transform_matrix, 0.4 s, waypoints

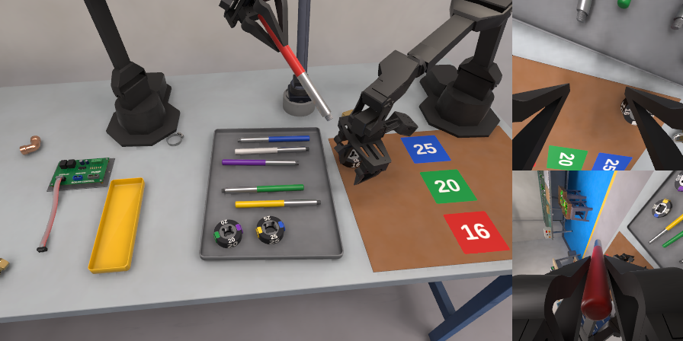R 337 -91 390, 62 49 -62, -45 -43 -79, 15. L 331 83 69, -2 -3 -100, -96 -28 3, 66. Camera 839 -132 647, -67 -1 -75, 2 100 -2
right matrix: 0.649 -0.447 0.616 0.337 -0.760 -0.426 0.491 -0.091 0.043 -0.787 -0.616 0.390; gripper: 0.015
left matrix: 0.281 -0.960 -0.023 0.331 -0.959 -0.280 -0.033 0.083 0.026 0.032 -0.999 0.069; gripper: 0.066

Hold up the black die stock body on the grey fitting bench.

right matrix: 0.649 -0.447 0.616 0.338 -0.760 -0.427 0.491 -0.091 0.043 -0.786 -0.617 0.390; gripper: 0.006
left matrix: 0.235 -0.972 -0.020 0.241 -0.972 -0.235 -0.017 0.100 0.012 0.024 -1.000 0.068
